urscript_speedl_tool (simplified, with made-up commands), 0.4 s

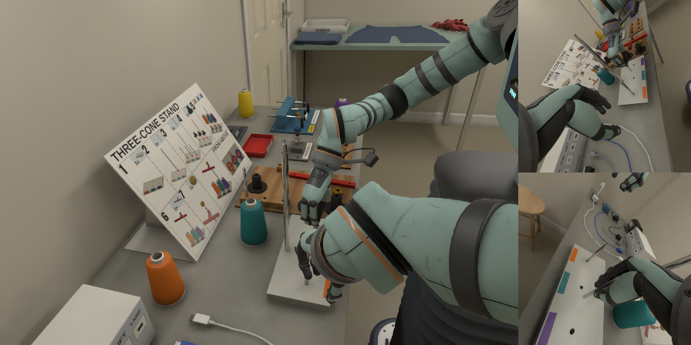R 86 491 543, 0 100 0, -66 0 -75, 0, tips 13 33 104, 20 47 106, 5 43 105. L 59 385 302, 1 100 0, 41 0 -91, 32, tips 13 -17 105, 20 -62 106, 5 -62 105. Base. Camera 587, -4 55 83, 100 7 0

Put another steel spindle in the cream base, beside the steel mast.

right: speedl(in_tool([0.022, 0.046, 0.015, 0.00, 0.00, 0.00]), a=5)
right: rq_move(255)
right: set_thumb([0.002, -0.003, 0.004])
right: set_index([0.000, 0.000, 0.000])
right: set_middle([0.000, 0.000, 0.000])
left: speedl(in_tool([0.000, -0.001, 0.000, 0.00, 0.00, 0.00]), a=5)
left: rq_move(154)
left: set_thumb([0.000, 0.000, 0.000])
left: set_index([0.000, 0.000, 0.000])
left: set_middle([0.000, 0.000, 0.000])
set_base([0.000, 0.000, 0.000])
